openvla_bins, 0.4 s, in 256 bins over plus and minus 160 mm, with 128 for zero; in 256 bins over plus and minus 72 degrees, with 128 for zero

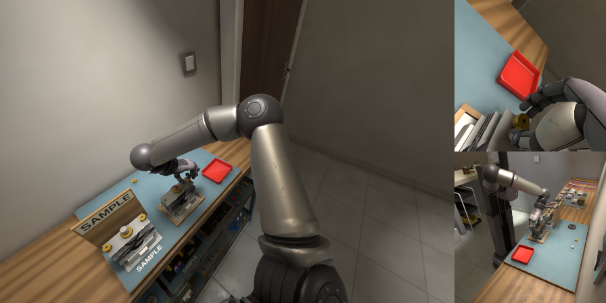R -141 96 585, 0 75 67, 74 -45 50, 25, tips 12 21 104, 20 58 105, 5 59 105, -9 34 55. Base. Camera 583, 0 -74 -67

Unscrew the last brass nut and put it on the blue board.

128 128 128 128 191 184 79 128 128 128 128 128 128 128 128 128 128 128 128 128 128 128
